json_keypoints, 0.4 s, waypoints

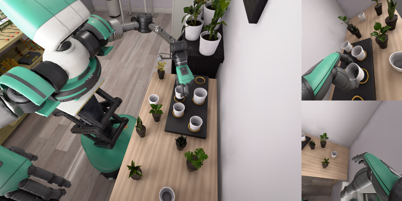R 372 -380 363, 2 14 -99, 99 -15 0, 96, tips 15 -12 123, 21 106 124, 4 106 125, -13 107 122, -28 104 102. L 533 191 96, 0 0 -100, -64 77 0, 48, tips 15 -15 124, 24 -78 126, 6 -77 125, -10 -42 56, -22 -42 51. Camera 645 -356 723, -30 54 -79, 91 40 -7
{"right": {"points": [369.5, -397.0, 482.0, 314.6, -371.4, 363.3, 429.3, -388.6, 363.2], "thumb": [15.0, -12.1, 123.1], "index": [21.1, 105.7, 124.2], "middle": [4.0, 106.3, 125.3], "ring": [-12.5, 106.7, 121.6], "little": [-28.1, 104.4, 102.2]}, "left": {"points": [532.2, 191.0, 216.1, 511.1, 216.7, 96.0, 554.3, 164.7, 96.3], "thumb": [15.3, -14.8, 124.3], "index": [23.7, -78.0, 125.7], "middle": [5.9, -76.8, 125.3], "ring": [-10.4, -42.3, 55.9], "little": [-22.1, -42.0, 50.9]}}

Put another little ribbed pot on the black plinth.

{"right": {"points": [369.4, -397.2, 482.0, 314.4, -371.6, 363.3, 429.2, -388.8, 363.2]}, "left": {"points": [531.3, 191.1, 205.9, 514.9, 211.3, 85.8, 548.7, 170.6, 86.0], "thumb": [16.6, -29.9, 122.3], "index": [22.8, -69.1, 124.7], "middle": [5.9, -70.0, 123.9], "ring": [-10.6, -42.5, 55.8], "little": [-21.7, -42.0, 50.8]}}
